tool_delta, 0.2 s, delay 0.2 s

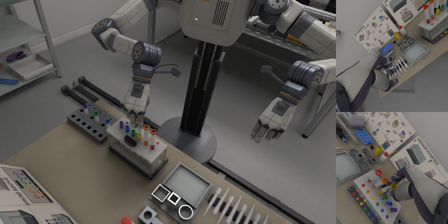R -43 575 519, 0 100 0, -25 0 -97, 6, tips 16 37 124, 24 57 125, 6 59 125, -10 42 56, -22 42 51. L 344 551 471, 0 100 0, 67 0 74, 16, tips 15 -31 124, 24 -62 125, 7 -63 125, -10 -40 66, -21 -39 59. Camera 1593, 6 71 70, 100 -9 0

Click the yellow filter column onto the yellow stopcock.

R500499502499498499494t501514495i499493497m500492497r500500500l500500500 L500500500500500500499t500500500i500500500m500501500l500500500
